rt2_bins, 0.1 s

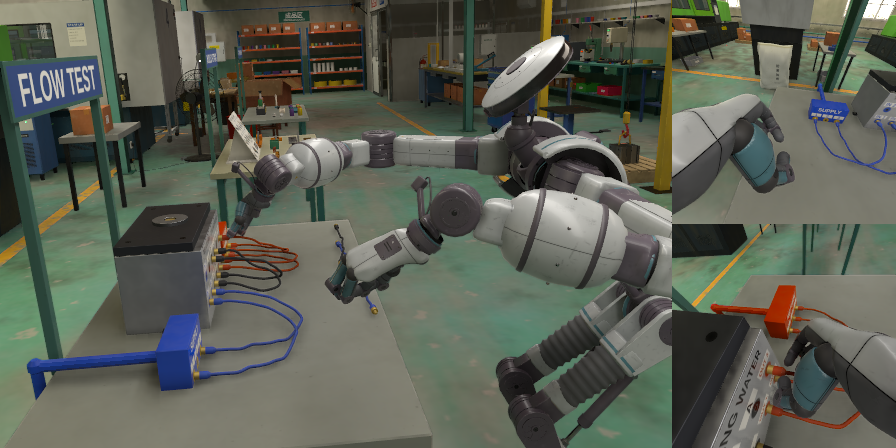R 969 -132 123, 52 32 -79, 14 -95 -29, 10, tips 24 36 133, 26 80 135, 9 54 92. L 568 546 222, 29 -48 -82, -85 -53 1, 9, tips 24 -37 133, 26 -80 135, 8 -54 93. Base. Camera 516 1608 667, 8 -96 -28, -100 -6 -5

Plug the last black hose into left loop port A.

0 121 125 134 126 127 133 232 128 128 128 128 128 128 128 128 128 128 128 128 128 128 128 235 128 128 128 128 128 128 128 128 128 128 128 128
